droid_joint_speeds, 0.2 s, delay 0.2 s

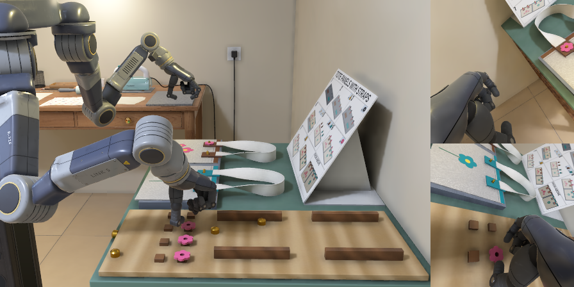R joints 59 39 -42 85 63 -98 -62, 469 -310 37, 0 0 -100, 50 87 1, 21, tips 16 22 107, 17 72 108, 6 43 74, -10 40 66, -22 39 59. L joints 87 38 -41 112 51 -102 -18, 374 439 128, 0 0 -100, -100 0 0, 30, tips 16 -16 107, 16 -78 108, 6 -44 74, -10 -40 66, -21 -39 60. Torso joints 532. Base. Camera 571 -1152 473, -5 95 -30, 100 5 -1

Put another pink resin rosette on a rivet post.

[0.01, -0.05, -0.01, -0.03, -0.03, 0.04, -0.06, 0.79, 0.000, 0.000, 0.000, 0.000, 0.000, 0.000, 0.000, 0.000, 0.000, 0.000, 0.000, 0.000, 0.000, 0.000, 0.000, 0.00, 0.00, 0.00, 0.00, 0.00, 0.00, 0.00, 0.69, 0.000, 0.000, 0.000, 0.000, 0.000, 0.000, 0.000, 0.000, 0.000, 0.000, 0.000, 0.000, 0.000, 0.000, 0.000, 0.000, 0.000, 0.000, 0.00]
